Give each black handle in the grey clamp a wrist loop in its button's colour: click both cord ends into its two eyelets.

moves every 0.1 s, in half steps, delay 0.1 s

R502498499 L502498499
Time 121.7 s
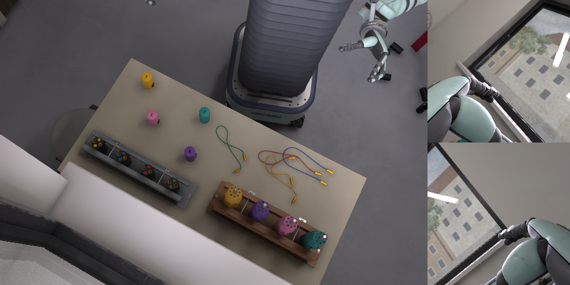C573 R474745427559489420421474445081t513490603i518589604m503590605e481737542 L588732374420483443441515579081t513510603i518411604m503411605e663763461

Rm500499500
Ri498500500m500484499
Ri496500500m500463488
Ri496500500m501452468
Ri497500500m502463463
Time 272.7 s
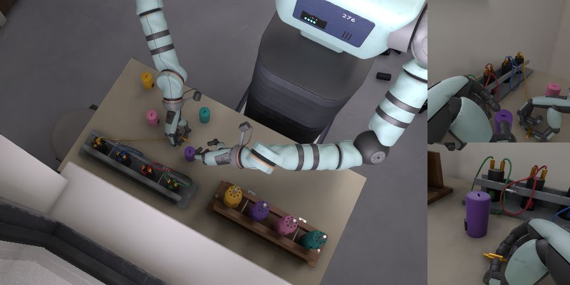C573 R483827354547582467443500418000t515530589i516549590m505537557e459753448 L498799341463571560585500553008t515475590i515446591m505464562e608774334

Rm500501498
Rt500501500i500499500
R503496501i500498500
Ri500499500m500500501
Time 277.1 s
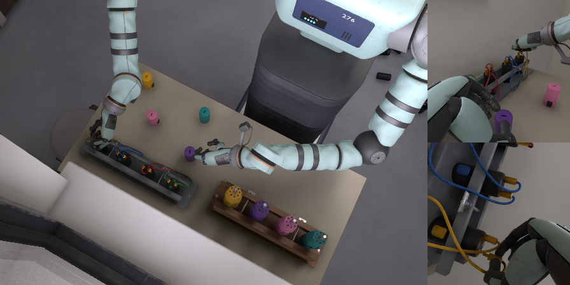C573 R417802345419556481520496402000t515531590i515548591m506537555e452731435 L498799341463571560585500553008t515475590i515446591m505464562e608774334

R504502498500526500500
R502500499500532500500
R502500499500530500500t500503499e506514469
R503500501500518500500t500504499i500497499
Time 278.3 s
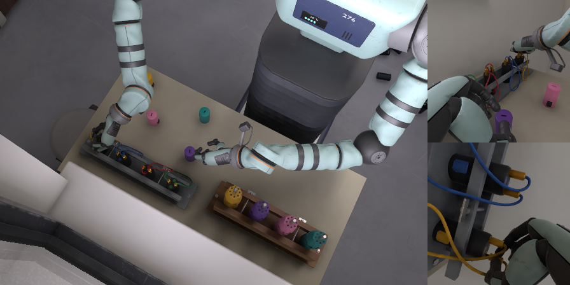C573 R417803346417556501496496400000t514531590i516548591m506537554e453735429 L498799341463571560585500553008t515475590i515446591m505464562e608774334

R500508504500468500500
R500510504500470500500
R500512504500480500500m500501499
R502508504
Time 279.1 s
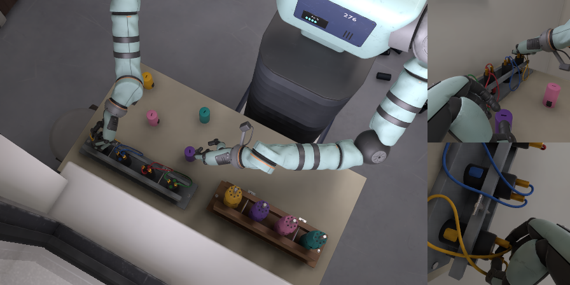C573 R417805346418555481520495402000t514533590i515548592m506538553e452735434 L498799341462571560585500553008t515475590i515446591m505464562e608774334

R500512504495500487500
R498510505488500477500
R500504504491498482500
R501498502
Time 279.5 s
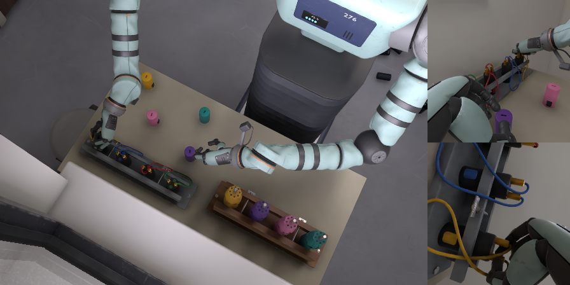C573 R417805346423561479519489402000t513533589i515549592m506538553e452735435 L498799341462570560585500553008t515475590i515446591m505464562e608774334

R501498502t504512492i503486490m500499502
Rt502501498i501496496m500500505
Rt502493501i500504499m500499508
Rt502492502i499506500m500500506
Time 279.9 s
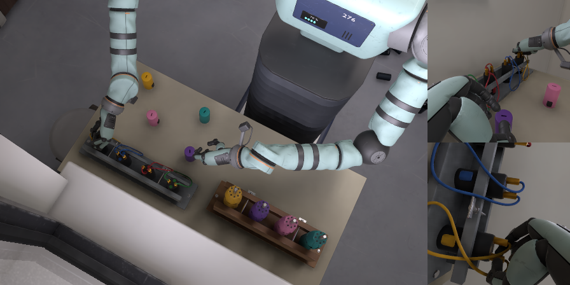C573 R417805346425563477519487403000t513532589i516549592m506538555e452735436 L498799341463571560585500553008t515475590i515446591m505464562e608774334

Rt501491502i499506501m500500505
Rt500496501m500499503
Rt500499500i500501500
hold
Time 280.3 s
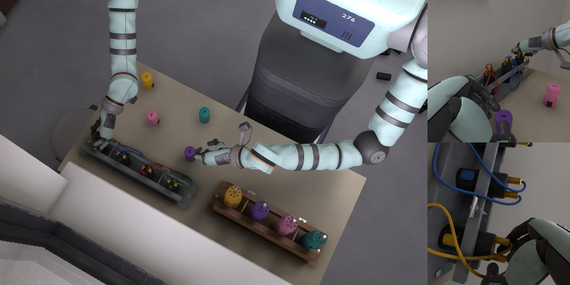C573 R417806346425563477519487403009t515524591i515554592m506537562e452735436 L498799341463571560585500553008t515475590i515446591m505464562e608774334

Ri500499500
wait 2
R504480500 L530490509
R509464500e495472498 L555484518
R513450507498500501500 L565482520
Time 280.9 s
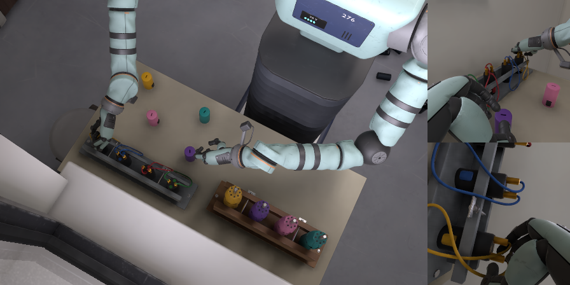C573 R417804346426563477519487403008t515525591i515554592m506536563e452734437 L500798342463571560585500553008t515475590i515446591m505464562e611774334

R516444521 L565482520
R527456538498500501500 L563482521
R541470551 L558484519
R546476557 L536488513
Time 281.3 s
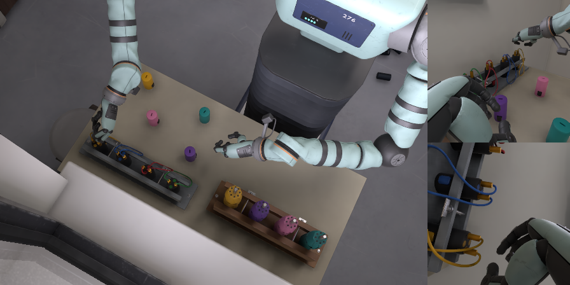C573 R421794350425562477519486403008t515525591i515554592m506536563e451725442 L514795346462571560585500553008t515475590i515446591m505464562e624778334

R546474557
R543470552502500499500
R537470544 L503498501
R522480524
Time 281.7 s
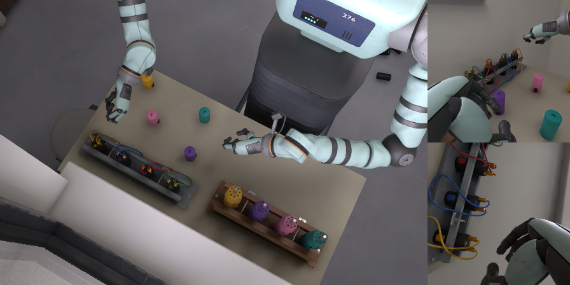C573 R430789362425562477519486403008t515525591i515554592m506536563e452718453 L518794347462571560585500553008t515475590i515446591m505464562e628778334

hold
R503496501
hold
hold
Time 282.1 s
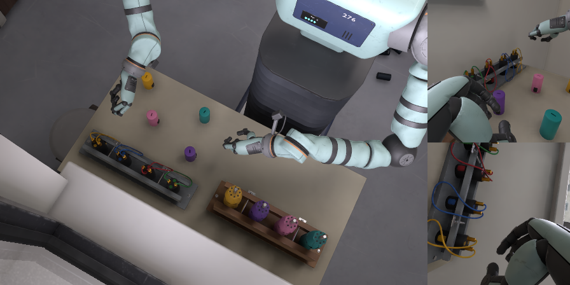C573 R433787366425563477519487403008t515525591i515554592m506536563e453715456 L518794347463571560585500553008t515475590i515446591m505464562e628778334

hold
hold
hold
hold
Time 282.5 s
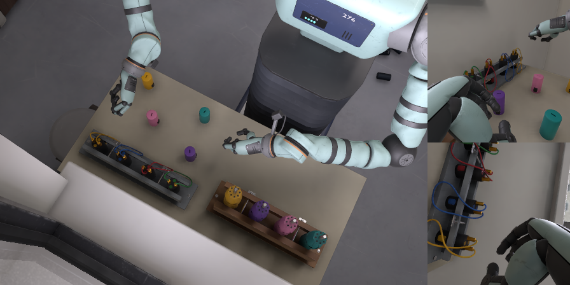C573 R433787366426563477519487403008t515525591i515554592m506536563e453715456 L518794347463571560585500553008t515475590i515446591m505464562e628778334

hold
hold
hold
hold
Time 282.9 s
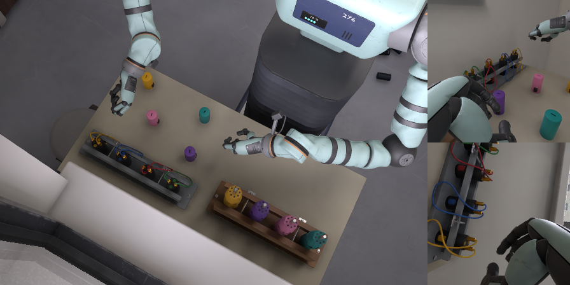C573 R433787366426563477519487403008t515525591i515554592m506536563e453715456 L518794347463571560585500553008t515475590i515446591m505464562e628778334

done
